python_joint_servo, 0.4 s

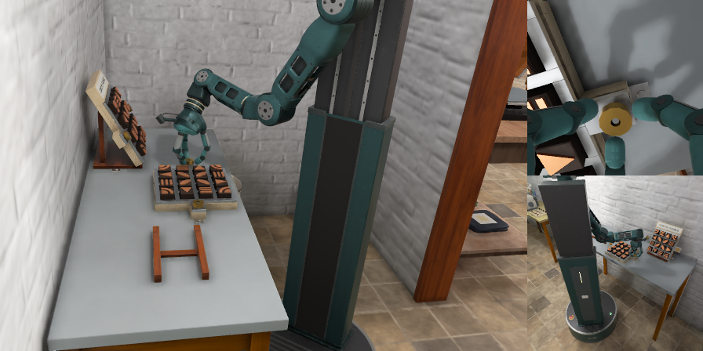R joints 99 23 77 40 -101 93, 80 -430 49, -1 0 -100, -100 7 1, 35, tips 0 -26 152, 22 13 152, -22 13 152. Torso joints 733. Base. Camera 1215 411 637, -81 -41 -41, -49 87 9
arm.servo_j([1.733, 0.402, 1.352, 0.706, -1.765, 1.619])
arm.gripper.move(0.035)
arm.move_thumb(0.000, -0.026, 0.152)
arm.move_index(0.022, 0.013, 0.152)
arm.move_middle(-0.022, 0.013, 0.152)
torso.move(0.733)
base.move(0.000, 0.000, 0.000)

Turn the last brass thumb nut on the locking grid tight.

arm.servo_j([1.722, 0.483, 1.220, 0.683, -1.937, 1.334])
arm.gripper.move(0.037)
arm.move_thumb(0.000, -0.027, 0.152)
arm.move_index(0.023, 0.013, 0.152)
arm.move_middle(-0.023, 0.014, 0.152)
